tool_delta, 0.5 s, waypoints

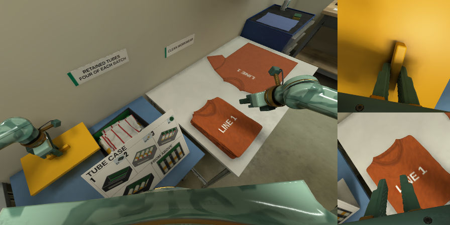R 323 444 380, -18 81 56, 96 2 28, 22. L -497 611 220, 2 100 -1, 69 -2 -73, 13. Base. Camera 765, 0 81 58, 100 0 0

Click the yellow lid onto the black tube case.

R500500500 L698528478492500492487 B500500500
